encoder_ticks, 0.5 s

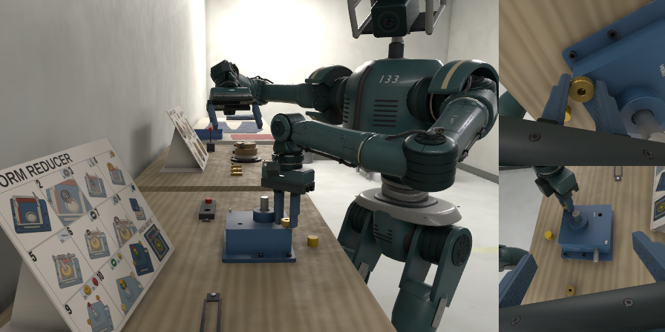R joints 86 84 -73 123 -53 61 -39, 382 -207 280, 20 74 -65, 96 -27 0, 110. L joints 72 22 -79 105 -105 98 99, 401 38 87, 0 0 -100, 32 -95 0, 27. Torso joints 435. Base. Camera 958 761 392, -52 -83 -20, -85 53 1
3028,3001,1221,3452,1442,2738,1602,110,2864,2303,1146,3241,850,3158,3172,27,435,0,0,2048

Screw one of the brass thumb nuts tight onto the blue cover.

3028,3000,1221,3452,1441,2738,1604,110,2906,2313,1098,3242,883,3113,2469,0,435,0,0,2048
